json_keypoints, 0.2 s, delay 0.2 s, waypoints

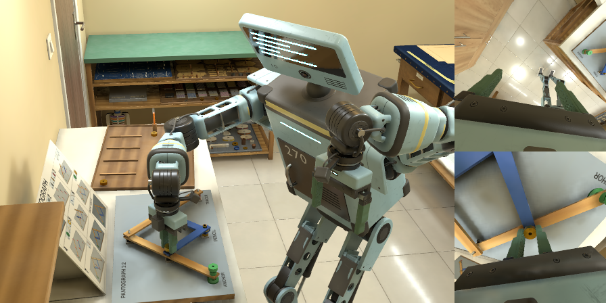R 580 -53 71, 0 0 -100, -14 99 0, 23. L 452 418 389, 0 0 -100, 0 -100 0, 110. Base. Camera 1245 1063 1067, -54 -70 -47, -79 61 1
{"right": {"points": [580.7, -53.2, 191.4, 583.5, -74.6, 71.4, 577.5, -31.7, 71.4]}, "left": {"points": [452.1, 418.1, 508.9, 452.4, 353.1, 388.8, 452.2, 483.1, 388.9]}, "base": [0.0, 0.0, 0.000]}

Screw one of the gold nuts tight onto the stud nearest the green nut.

{"right": {"points": [580.3, -52.9, 191.0, 568.6, -64.7, 71.0, 591.7, -40.5, 71.0]}, "left": {"points": [452.9, 417.6, 509.4, 452.9, 352.6, 389.4, 452.9, 482.6, 389.4]}, "base": [-0.2, -0.2, 0.000]}
